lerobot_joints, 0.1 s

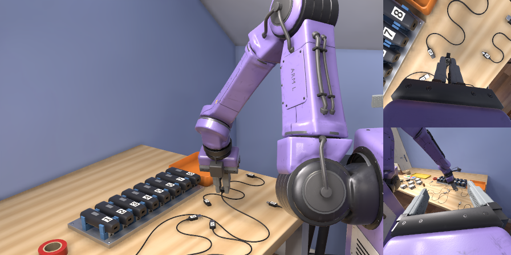R joints 143 64 50 144 54 -14 56, 351 7 1086, 18 98 -7, 98 -17 11, 94. L joints 157 -5 -25 123 65 -37 106, 467 352 864, 34 -10 -94, -28 -96 0, 12. Torso joints 629. Camera -477 427 1321, 96 0 -29, -2 -100 -5
{"right_j1.pos": 143.3, "right_j2.pos": 64.5, "right_j3.pos": 50.3, "right_j4.pos": 143.5, "right_j5.pos": 54.1, "right_j6.pos": -13.6, "right_j7.pos": 55.9, "right_grip.pos": 100, "left_j1.pos": 156.9, "left_j2.pos": -5.3, "left_j3.pos": -25.2, "left_j4.pos": 123.5, "left_j5.pos": 65.5, "left_j6.pos": -37.1, "left_j7.pos": 106.4, "left_grip.pos": 13, "t1.pos": 628.6}

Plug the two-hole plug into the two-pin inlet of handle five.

{"right_j1.pos": 143.2, "right_j2.pos": 64.5, "right_j3.pos": 50.4, "right_j4.pos": 143.5, "right_j5.pos": 54.1, "right_j6.pos": -13.6, "right_j7.pos": 55.8, "right_grip.pos": 100, "left_j1.pos": 156.7, "left_j2.pos": -7.6, "left_j3.pos": -27.7, "left_j4.pos": 125.5, "left_j5.pos": 68.0, "left_j6.pos": -34.3, "left_j7.pos": 114.1, "left_grip.pos": 0, "t1.pos": 628.6}
